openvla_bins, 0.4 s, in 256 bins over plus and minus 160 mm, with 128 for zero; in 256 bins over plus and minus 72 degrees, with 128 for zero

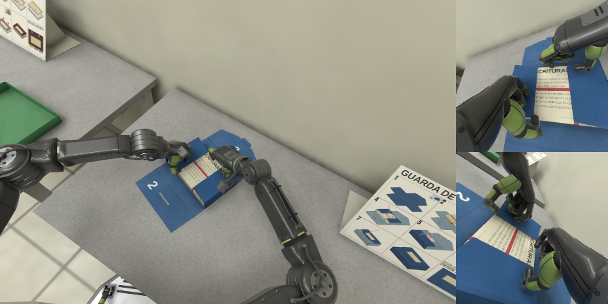R -40 51 821, -26 38 89, -55 -81 18, 27, tips 16 18 106, 16 76 107, 6 44 74, -10 40 66, -22 39 60. L -157 52 801, 9 73 68, -34 66 -67, 27, tips 16 -18 106, 16 -75 107, 6 -44 75, -10 -40 66, -21 -39 60. Base. Camera 751, 14 -54 -83

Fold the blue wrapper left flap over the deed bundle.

128 128 128 128 128 128 72 128 128 128 128 128 128 128 128 128 128 128 128 128 128 128 128 131 132 128 129 128 74 128 128 128 128 126 129 128 128 128 128 128 128 128 128 128 128 128 128
